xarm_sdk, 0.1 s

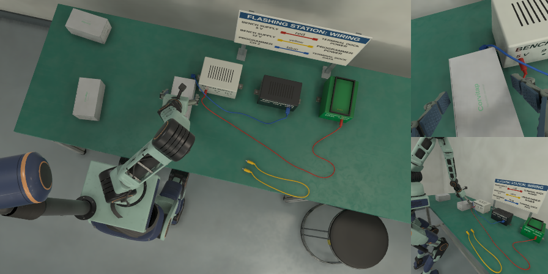R 473 -100 818, 56 2 -83, 4 -100 0, 119. Base. Camera 6 -314 2317, 20 5 -98, 22 -98 0
arm.set_servo_cartesian([472.5, -99.9, 818.4, 179.9, -33.8, 2.5])
arm.set_gripper_position(735)
base.move(0.0, 0.0, 0.0)

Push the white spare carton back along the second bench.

arm.set_servo_cartesian([472.5, -99.9, 808.4, 179.8, -33.8, 2.5])
base.move(-0.1, 0.0, 0.0)
